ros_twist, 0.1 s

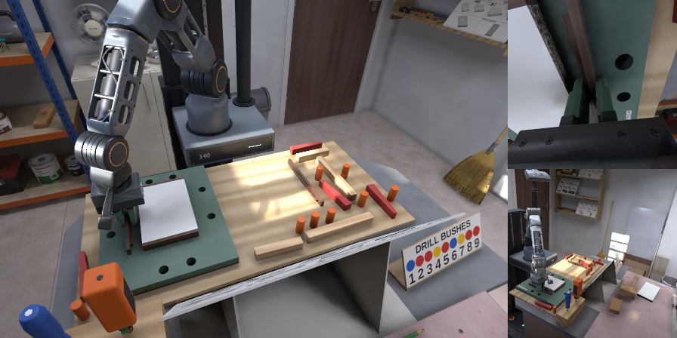R 403 -278 900, 0 -1 -100, 0 -100 1, 13. Base. Camera 932 -168 1420, -72 28 -63, 35 94 1

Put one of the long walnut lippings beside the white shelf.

twist: {linear: {x: 0.000, y: 0.000, z: 0.000}, angular: {x: 0.00, y: 0.00, z: 0.00}}
gripper: {position: 0.028}
cmd_vel: {linear: {x: 0.000, y: 0.000}, angular: {z: 0.00}}
